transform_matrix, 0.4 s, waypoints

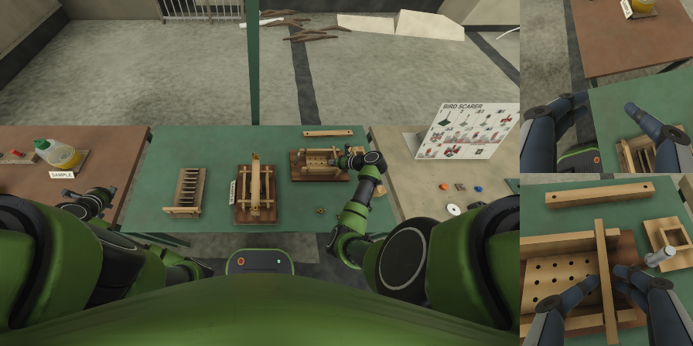R 588 -391 77, 55 -8 -83, -5 -100 7, 20, tips 0 -19 145, 12 18 147, -12 18 147. L 301 558 243, 16 51 -85, 95 -31 0, 50, tips 0 34 145, 12 -33 146, -12 -33 147. Base. Head 0 62. Camera 97 0 875, 47 0 -88, 0 -100 0
right matrix: 0.837 -0.046 0.546 0.588 0.000 -0.997 -0.083 -0.391 0.547 0.070 -0.834 0.077; gripper: 0.020; thumb: 0.000 -0.019 0.145; index: 0.012 0.018 0.147; middle: -0.012 0.018 0.147
left matrix: 0.261 0.951 0.164 0.301 0.805 -0.308 0.506 0.558 0.532 0.000 -0.847 0.243; gripper: 0.050; thumb: 0.000 0.034 0.145; index: 0.012 -0.033 0.146; middle: -0.012 -0.033 0.147
base: 0.000 0.000 0.000
head: 0.002 1.080

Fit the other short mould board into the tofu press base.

right matrix: 0.835 0.035 0.549 0.575 0.067 -0.997 -0.039 -0.354 0.546 0.069 -0.835 0.150; gripper: 0.025; thumb: 0.000 -0.022 0.146; index: 0.012 0.021 0.147; middle: -0.012 0.021 0.147
left matrix: 0.261 0.951 0.164 0.301 0.806 -0.308 0.506 0.558 0.532 0.000 -0.847 0.243; thumb: 0.000 0.033 0.145; index: 0.012 -0.032 0.146; middle: -0.012 -0.032 0.146
